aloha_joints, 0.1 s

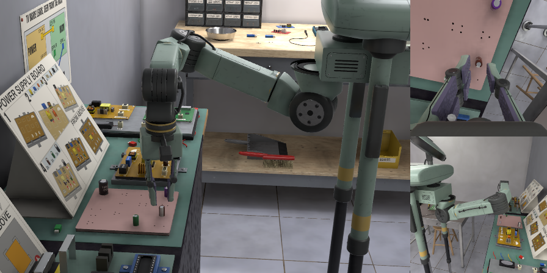R joints 13 109 -83 107 -70 91 -11, 566 316 63, 0 -1 -100, -96 -28 0, 25. Torso joints 616. Base. Camera 375 1487 669, 8 -93 -37, -100 -9 2
[0.229, 1.899, -1.454, 1.864, -1.222, 1.593, -0.197, 0.21, 0.616, 0.000, 0.000, 0.000]

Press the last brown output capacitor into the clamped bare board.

[0.231, 1.893, -1.455, 1.867, -1.224, 1.586, -0.197, 0.21, 0.616, 0.000, 0.000, 0.000]
